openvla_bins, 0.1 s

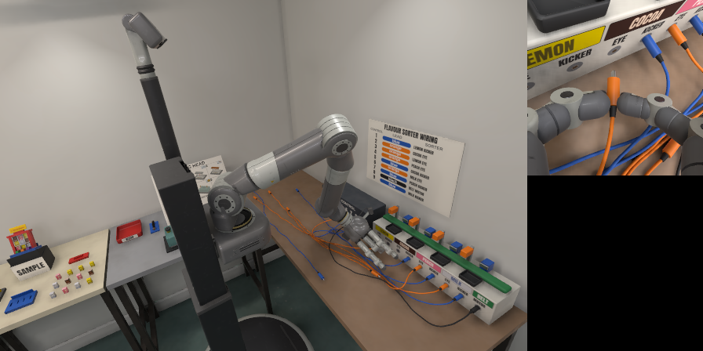R 480 294 1113, 79 62 -1, -19 23 -95, 5, tips 0 -17 158, 30 95 176, 0 12 161, -30 103 173. Base. Camera 882, -14 -88 -45

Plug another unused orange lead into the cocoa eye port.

126 128 121 119 118 123 0 128 129 128 128 128 128 128 127 128 128 128 128 128 128 128
